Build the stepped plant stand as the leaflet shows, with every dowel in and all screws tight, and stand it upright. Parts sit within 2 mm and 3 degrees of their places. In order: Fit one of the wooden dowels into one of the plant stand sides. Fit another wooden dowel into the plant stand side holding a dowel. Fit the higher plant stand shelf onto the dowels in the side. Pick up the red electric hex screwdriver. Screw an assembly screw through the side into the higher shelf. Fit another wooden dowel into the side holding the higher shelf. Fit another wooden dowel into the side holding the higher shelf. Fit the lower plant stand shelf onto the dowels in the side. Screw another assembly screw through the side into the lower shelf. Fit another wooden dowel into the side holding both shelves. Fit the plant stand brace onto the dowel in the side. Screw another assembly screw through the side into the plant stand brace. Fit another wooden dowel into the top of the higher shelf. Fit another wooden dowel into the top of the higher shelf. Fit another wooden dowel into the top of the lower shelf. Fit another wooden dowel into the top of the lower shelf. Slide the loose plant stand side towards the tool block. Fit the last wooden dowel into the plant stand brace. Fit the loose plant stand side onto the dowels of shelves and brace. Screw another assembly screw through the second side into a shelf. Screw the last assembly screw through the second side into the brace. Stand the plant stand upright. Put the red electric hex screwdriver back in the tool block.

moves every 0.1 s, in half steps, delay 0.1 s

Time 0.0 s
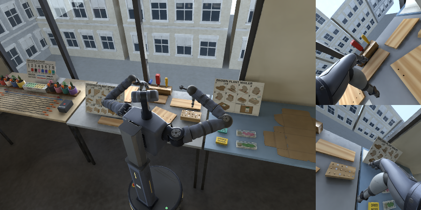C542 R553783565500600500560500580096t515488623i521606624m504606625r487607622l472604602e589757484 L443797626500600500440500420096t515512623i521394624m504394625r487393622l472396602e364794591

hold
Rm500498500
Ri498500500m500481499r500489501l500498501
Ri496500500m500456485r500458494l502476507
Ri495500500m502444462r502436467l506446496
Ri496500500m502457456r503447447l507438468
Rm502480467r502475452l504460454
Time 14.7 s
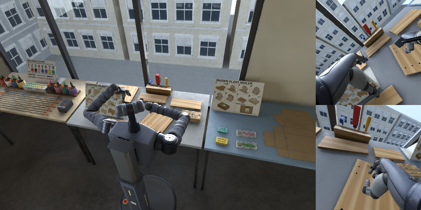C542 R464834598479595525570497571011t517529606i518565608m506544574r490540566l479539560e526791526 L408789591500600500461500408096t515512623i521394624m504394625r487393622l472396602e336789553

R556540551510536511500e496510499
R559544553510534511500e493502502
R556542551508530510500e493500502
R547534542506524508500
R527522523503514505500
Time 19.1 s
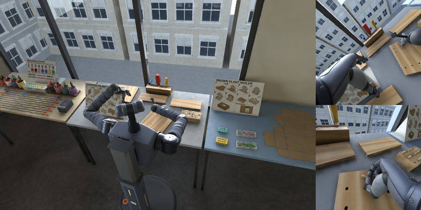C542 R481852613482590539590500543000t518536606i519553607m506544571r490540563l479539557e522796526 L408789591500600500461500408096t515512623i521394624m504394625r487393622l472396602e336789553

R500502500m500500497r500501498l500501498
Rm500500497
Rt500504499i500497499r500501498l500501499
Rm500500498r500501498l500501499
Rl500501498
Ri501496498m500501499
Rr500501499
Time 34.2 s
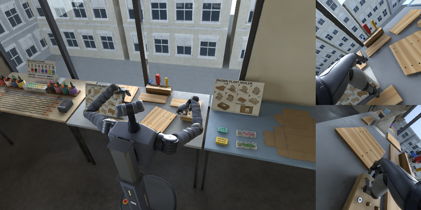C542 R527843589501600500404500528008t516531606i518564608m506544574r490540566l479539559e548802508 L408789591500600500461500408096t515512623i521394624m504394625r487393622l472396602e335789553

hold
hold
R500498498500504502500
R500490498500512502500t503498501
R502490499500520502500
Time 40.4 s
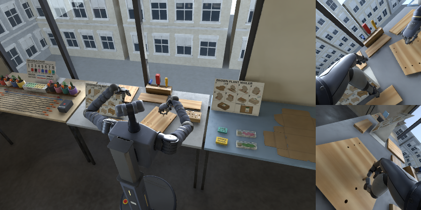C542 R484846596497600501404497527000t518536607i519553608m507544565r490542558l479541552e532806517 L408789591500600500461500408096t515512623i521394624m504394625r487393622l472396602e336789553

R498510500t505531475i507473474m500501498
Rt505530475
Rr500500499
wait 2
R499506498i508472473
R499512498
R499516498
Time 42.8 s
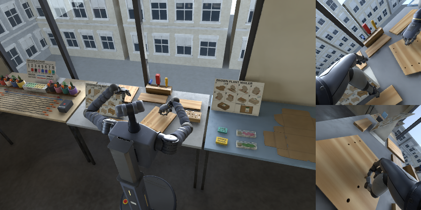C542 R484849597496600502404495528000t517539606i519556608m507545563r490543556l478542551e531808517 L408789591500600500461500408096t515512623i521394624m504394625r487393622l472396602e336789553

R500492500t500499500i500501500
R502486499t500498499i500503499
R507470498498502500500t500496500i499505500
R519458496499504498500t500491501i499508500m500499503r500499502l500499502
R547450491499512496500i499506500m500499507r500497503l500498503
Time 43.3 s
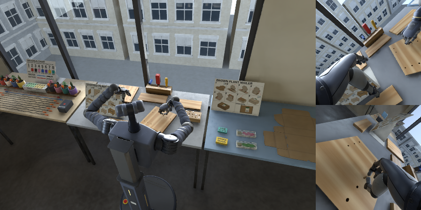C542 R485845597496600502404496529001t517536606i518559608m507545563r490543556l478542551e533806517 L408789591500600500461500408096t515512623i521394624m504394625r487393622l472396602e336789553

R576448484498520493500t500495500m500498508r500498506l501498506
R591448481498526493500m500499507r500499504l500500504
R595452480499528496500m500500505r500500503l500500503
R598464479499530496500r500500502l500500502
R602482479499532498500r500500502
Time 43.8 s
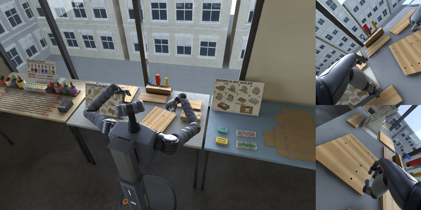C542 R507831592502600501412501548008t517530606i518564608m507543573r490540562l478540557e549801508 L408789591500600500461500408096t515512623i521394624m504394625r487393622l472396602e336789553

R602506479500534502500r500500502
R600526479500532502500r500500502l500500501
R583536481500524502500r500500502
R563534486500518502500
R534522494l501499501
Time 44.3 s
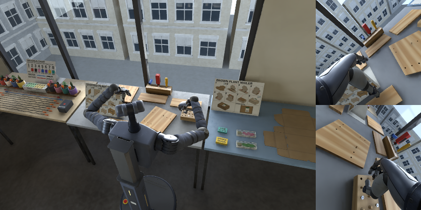C542 R532835587500600500428500570009t517530606i518564608m507543574r490540565l478540559e558804495 L408789591500600500461500408096t515512623i521394624m504394625r487393622l472396602e336789553

R511508498
R498500500500500500500
R498500500
hold
hold
R500514500
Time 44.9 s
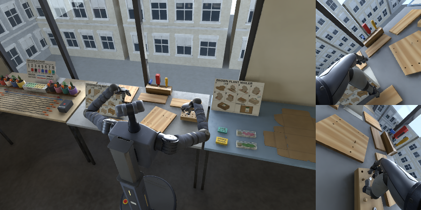C542 R535837587500600500430500572009t517530606i518564608m507543574r490540566l479539560e558804494 L408789591500600500461500408096t515512623i521394624m504394625r487393622l472396602e336789553

R500528500
R499532498
R500526500
R500516500
hold
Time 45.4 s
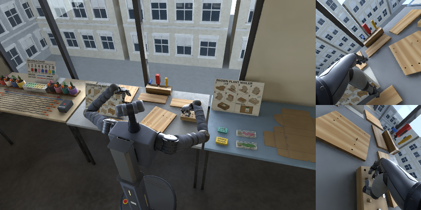C542 R535844587500600500430500572009t517530606i518564608m507543574r490540566l479539560e557806494 L408789591500600500461500408096t515512623i521394624m504394625r487393622l472396602e336789553

hold
hold
Rt500505500i500495500
hold
Ri500495500
Ri501495500
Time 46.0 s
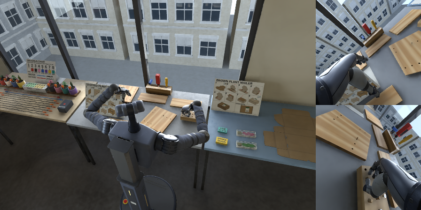C542 R535844587500600500430500572002t517534606i518560608m507543574r490540566l479539560e557806494 L408789591500600500461500408096t515512623i521394624m504394625r487393622l472396602e336789553

Ri500495500
Rt500501500i500495500
Rt500502500i500495500
Rt500499499i500499499
Rt501501498i501497497m499500499r500500499l500500499
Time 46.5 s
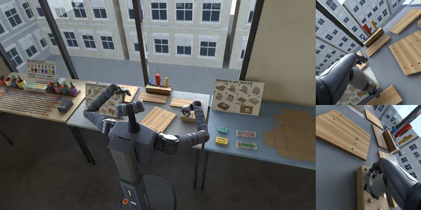C542 R535844587500600500430500572000t517535607i519554609m507543574r490540566l479539560e557806494 L408789591500600500461500408096t515512623i521394624m504394625r487393622l472396602e336789553

Rt501503498i501497497m500500497r500500497l500500497
Rt501504498l501500497
Rt500504499i500497499m500500497r500500497
Rm500500497r500500497l501501497
Rm500500497
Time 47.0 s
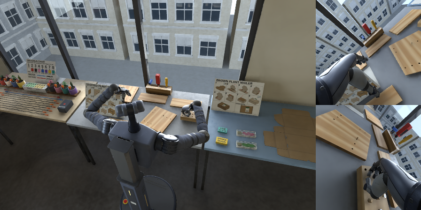C542 R535844587500600500430500572000t517536606i519554608m507544570r490540562l479539556e557806494 L408789591500600500461500408096t515512623i521394624m504394625r487393622l472396602e336789553

Ri501496498m500500497r500500497
R500490500t501504498m500500497r500500497l500500498
R500476500
R500458500m500500497r499501498l500501498
R500444500
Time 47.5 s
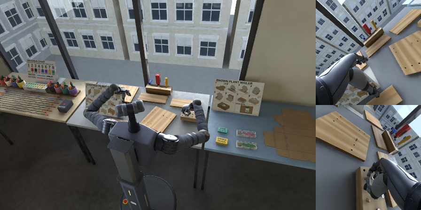C542 R535839587500600500430500572000t518536606i519554608m507544566r491540558l479540553e558805494 L408789591500600500461500408096t515512623i521394624m504394625r487393622l472396602e336789553

R486432499500494500500
R461428499500484500500m500501499r500501499l500501499
R438440499500474500500
R424464500500468500500e474494539
R418496501500464500500r500502499
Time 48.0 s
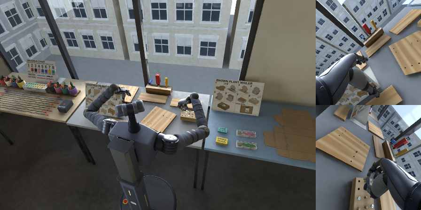C542 R523824586500600500419500559000t518536606i519554608m507545564r490541557l478542552e556799501 L408789591500600500461500408096t515512623i521394624m504394625r487393622l472396602e336789553

R416528500500464502500
R420554499500466502500
R428572499500470500500
R441574498500476500500
R455566497500482500500
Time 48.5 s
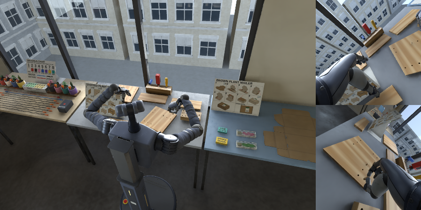C542 R503838586500600500405500533000t518536606i519554608m507545564r490543556l478542551e546806507 L408789591500600500461500408096t515512623i521394624m504394625r487393622l472396602e336789554

R474546498500488500500
R488520499
R498504500
hold
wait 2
R502508500501500504500t501507497i501493497r500499501l500500501
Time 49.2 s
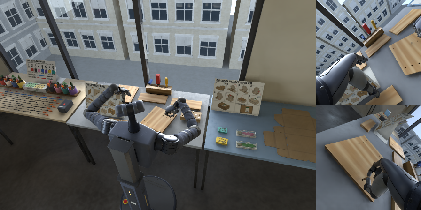C542 R499844586500600500404500527000t518536606i519554608m507545564r490543556l478542551e544808508 L408789591500600500461500408096t515512623i521394624m504394625r487393622l472396602e336789553

R502518500502500507500t502516491i503485490m500500502r500499502l500499502
R502520499503500505500t504526482i506477481l500499501
R500514500501500502500t505529477i507474476m500500501r499500500
Rt505530476i507473475m500500498r499501498l500501499
R498502500
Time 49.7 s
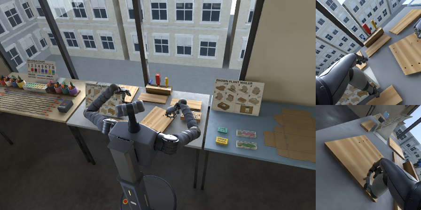C542 R499847586497600501404496527000t518537606i519554608m507545565r490542558l478541553e544810507 L408789591500600500461500408096t515512623i521394624m504394625r487393622l472396602e336789553

Rl500501499
Ri508472474
R500502500
R500506500
R500510500
R498514500
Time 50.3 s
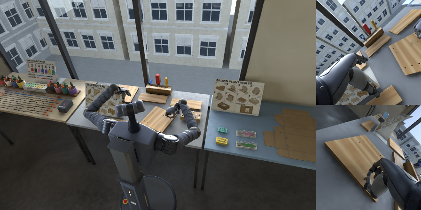C542 R500848586496600501404496527000t518537606i519554609m507544563r489543556l478542551e544810506 L408789591500600500461500408096t515512623i521394624m504394625r487393622l472396602e336789553

R498518500
R498520500
R498522500
R498526500
R498528500
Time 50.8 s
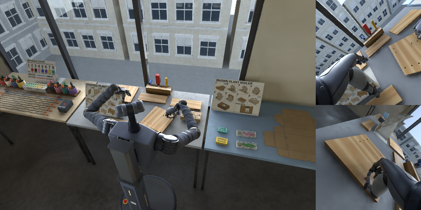C542 R500849586496600502404496527000t518537606i519554608m507544563r489543556l478542551e543811506 L408789591500600500461500408096t515512623i521394624m504394625r487393622l472396602e336789553

R498530500
R498534500
R498536500
R500500502498500500500
hold
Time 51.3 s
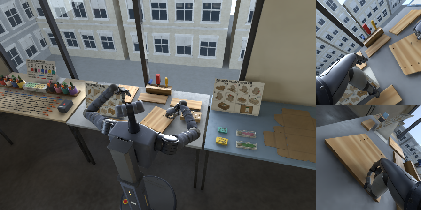C542 R500850586496600502404495527000t518538605i519556607m507544563r489543556l478542551e543811506 L408789590500600500461500408096t515512623i521394624m504394625r487393622l472396602e336789553

hold
hold
hold
hold
R498498500t502516490i504482489
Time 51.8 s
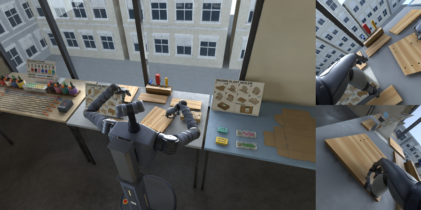C542 R500850586496600501404496527000t518539606i519556608m507544563r489543556l478542551e543811506 L408789591500600500461500408096t515512623i521394624m504394625r487393622l472396602e336789554

R499496498t499500500i500499500
R499492498t500499500i500502500
R500488500t500497499i499504499
R500476500t501496499i500505499
R500470500t500493501i499507500m500499503r500499502l500500501
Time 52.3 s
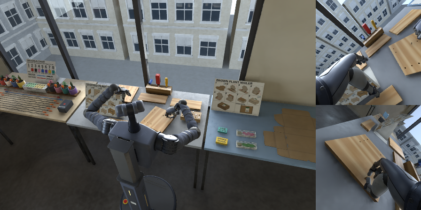C542 R499848586496600501404496527000t517536606i518558608m507544563r489543556l478542551e544811506 L408789591500600500461500408096t515512623i521394624m504394625r487393622l472396602e336789553

R500478500t500494501m500500506r500498504l501497503
Rm500498507r500499503l500499503
Rt500499500m500500506r500499507l501498505
Rm500500505l501499504
Rl501499504
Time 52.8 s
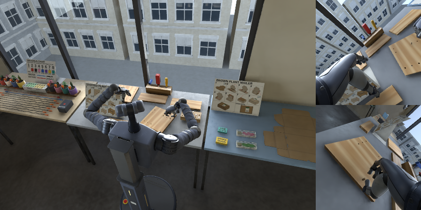C542 R499844586496600501404496527008t517530606i518564608m507543572r490541563l478539557e544809507 L408789591500600500461500408096t515512623i521394624m504394625r487393622l472396602e336789553

R500494500m500500503e498494501 L500494500e500494500
R500482500r500500501l500500502e498482501 L500482500e500482500
R500468500e500468500 L500468500e498468500
R500458498e502458500 L500458498e500460502
R500448498e501454502 L500448498e505456505
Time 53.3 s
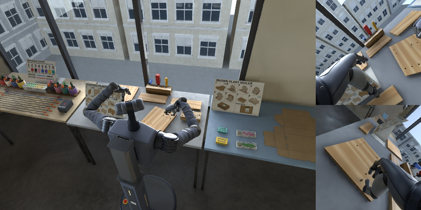C542 R499838586496600501404496527008t517530606i518564608m507543574r490541566l478539560e544803507 L408783591500600500461500408096t515512623i521394624m504394625r487393622l472396602e336783554

R500450500e500454502 L500448498e503456505
R500452500e500454502 L500452500e501456502
R500456500e500456500 L500458500e500456500
R500458500e500458500 L500458500e498456500
R500460500e500458500 L500458500e500458500
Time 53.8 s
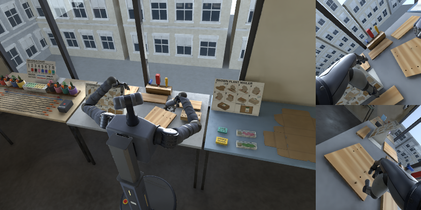C542 R499825586496600501404496527008t517530606i518564608m507543574r490541566l478539560e544791507 L408770591500600500461500408096t515512623i521394624m504394625r487393622l472396602e336771554

R500460498e500458500 L500458500e500458500
R500456498e500456500 L500458500e500458500
R500456500e500456502 L500456500e500456500
R500456500e500458502 L500458498e500456500
R500462500e498460501 L500460498e498460500
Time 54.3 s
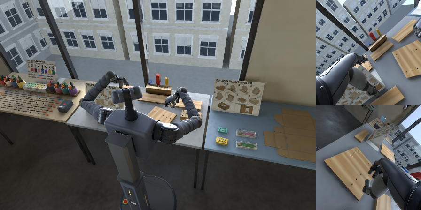C542 R499813586496600501404496527008t517530606i518564608m507543574r490541566l478539560e544779507 L408758591500600500461500408096t515512623i521394624m504394625r487393622l472396602e336759554

R500460500e498458500 L500460500e500458500
R500462500e498458500 L500462500e497458497
R500472500e498464500 L500472500e493464494
R500486498 L500486500e495480495
hold
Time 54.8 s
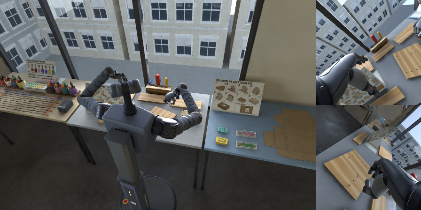C542 R499805586496600501404496527008t517530606i518564608m507543574r490541566l478539560e544770507 L408750591500600500461500408096t515512623i521394624m504394625r487393622l472396602e336750553

hold
hold
hold
L500498498
B501500505
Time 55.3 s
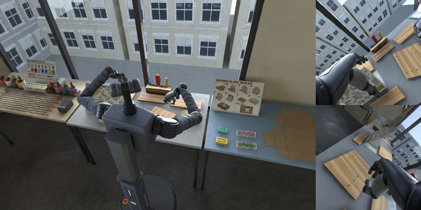C542 R499805586496600501404496527008t517530606i518564608m507543574r490541566l478539560e544770507 L408750591500600500461500408096t515512623i521394624m504394625r487393622l472396602e336750553

R500500500 B505500518
R498500501 B510500535
L495502503 B515501549
R494502505 B518501559
B519501564
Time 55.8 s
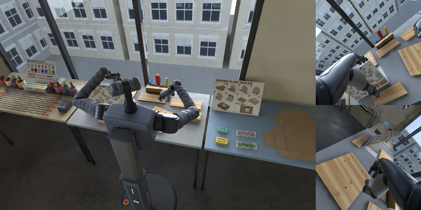C542 R482805599496600501401496513008t517530606i518564608m507543574r490541566l478539560e538770527 L391750591500600500475500403096t515512623i521394624m504394625r487393622l472396602e325750543

B519501564
R501498498 B517501561
B514501552
B511500538
L501498498 B506500521
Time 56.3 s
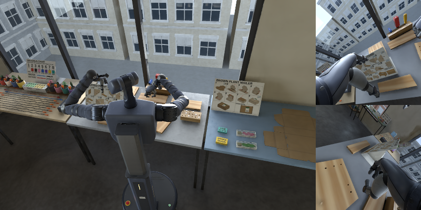C542 R454806614496600500400496493008t517530606i518564608m507543574r490541566l478539560e524770555 L367750587500600500495500400096t515512623i521394624m504394625r487393622l472396602e312750527

R506498499500500500500
L507498497
hold
hold
L498500503
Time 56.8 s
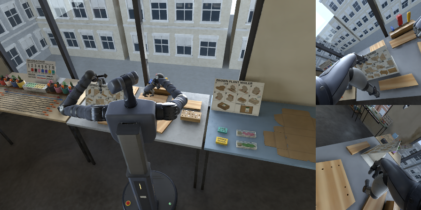C542 R454805614496600500400496492008t517530606i518564608m507543574r490541566l478539560e523770556 L366750586500600500496500400096t515512623i521394624m504394625r487393622l472396602e312750526

hold
hold
hold
hold
Rt500495506i499508504m499501505r500499502
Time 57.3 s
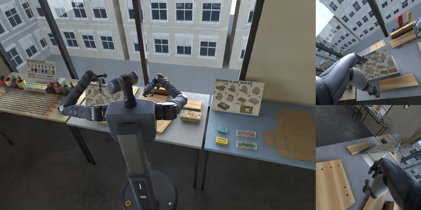C542 R453805614496600500400496492008t517530606i518564608m507543574r490541566l478539560e523770556 L366750587500600500496500400096t515512623i521394624m504394625r487393622l472396602e312750526

Rt500476515i497529508m498512523r500501516l501499504
Rt499452512i498549505m496546540r497525542l499507530
Rt497443497i501550498m497577531r495566545l495541545
Rt495456487i505538490m498576510r495588522l489579525
Rt497477486i506520491m501548493r500568498l491576500
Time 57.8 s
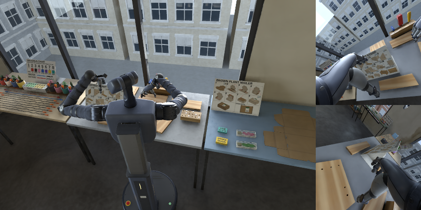C542 R453805614496600500400496492096t516478618i516616614m502599617r486579615l475557600e523770556 L366750587500600500496500400096t515512623i521394624m504394625r487393622l472396602e312750526

Rt500492492l495546483
Rr503510494l501515487
Rl501507492
Rm500501500e511484505
Re520468509
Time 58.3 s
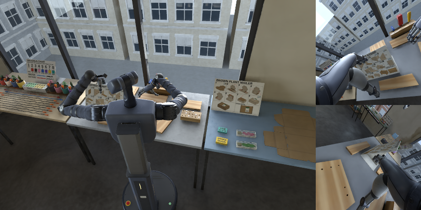C542 R453805614496600500400496491096t515464607i521629607m504630608r488631604l470622587e523770556 L366750587500600500496500400096t515512623i521394624m504394625r487393622l472396602e312750526

Re522462510
Re519462511
Re518462510
R502502501t500503503i500497503m500496503r500496503l501497504e514464507
R525520510502506508500t500504505i500490509m500495505r500495505l501496505e526490491
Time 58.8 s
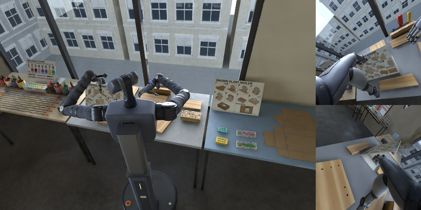C542 R453806614496600500400496492096t515464607i521629607m504630609r488631605l470624584e529758559 L366750587500600500496500400096t515512623i521394624m504394625r487393622l472396602e312750526

R554544520504512515500m500495504r500495505l501495505
R578562524508520520500t500504503i500495504m500495504r500495504l501495505
R586564530511524522500t500503502i500498501m500494504r500494504l501496504
R588560531514526522500t500503502i500499500l501498502
R581552531518528520500t500503502i500499501
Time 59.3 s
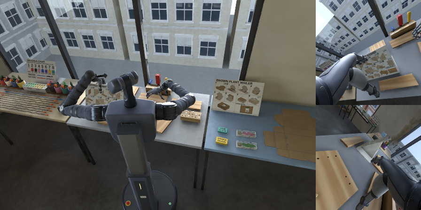C542 R469818621481598508402481506096t515470612i521621615m504622615r488623611l471618591e538765551 L366750587500600500496500400096t515512623i521394624m504394625r487393622l472396602e312750526

R572542533519530518500t500503502m500499501
R567534534519530515500t500504503i500497502m500498501
R564524534520530514500t500500499i500499500m500500501
R562518533521532512500t500500499i500501500
R558512532519532511500t500499499i500502499m500501500
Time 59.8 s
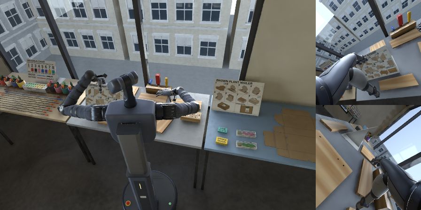C542 R488827631472591531411463527096t515475615i521618616m504620617r488621612l472617592e545775539 L366750587500600500496500400096t515512623i521394624m504394625r487393622l472396602e312750526

R555506533520532509500
R552500533520532509500
R552498533518534510500
R552496533515536510500
R552492531515536510500
